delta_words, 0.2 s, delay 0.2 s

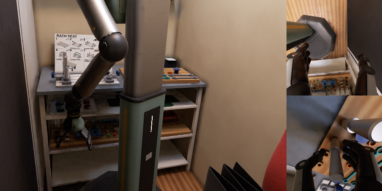R 67 386 1884, 1 100 0, 76 -1 -65, 44, tips 0 -32 145, 23 30 146, 0 30 147, -23 30 146. L -284 629 963, -1 100 -2, -99 -2 -13, 126, tips 0 76 145, 23 -74 147, 0 -74 147, -23 -74 147. Base. Camera 1301, 2 35 94, 100 -6 0

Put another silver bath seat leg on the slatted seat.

R right 1 down 8 tipaway 0 close 1t500501500i500500500r500500500 L right 0 tipaway 0 B500500500
